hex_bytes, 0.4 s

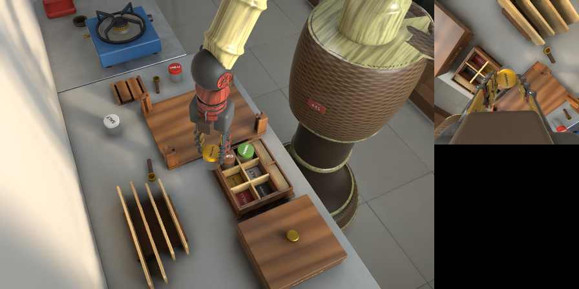R -13 757 520, -1 100 0, -93 -1 36, 46. Base. Camera 917, 0 82 58, 100 0 0

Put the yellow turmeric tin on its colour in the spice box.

7654EF9717F97FF800B64800800800
